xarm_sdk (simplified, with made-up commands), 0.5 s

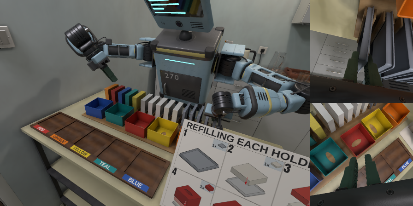R 470 -197 1101, -31 47 -83, 43 85 32, 15. L 255 262 921, -64 -1 -77, 2 -100 0, 13. Base. Camera 948 252 1339, -78 -38 -49, -47 88 5
right.set_servo_cartesian([470.2, -197.0, 1101.2, 159.0, -27.9, 163.2])
right.set_gripper_position(117)
left.set_servo_cartesian([255.0, 262.4, 921.1, 179.9, 39.8, 1.0])
left.set_gripper_position(99)
base.move(0.0, 0.0, 0.0)

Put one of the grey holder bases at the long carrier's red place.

right.set_servo_cartesian([471.5, -185.6, 1071.5, 153.2, -37.6, 159.8])
left.set_servo_cartesian([255.4, 262.8, 925.1, 180.0, 39.8, 0.9])
left.set_gripper_position(70)
base.move(-0.2, -0.1, 0.0)
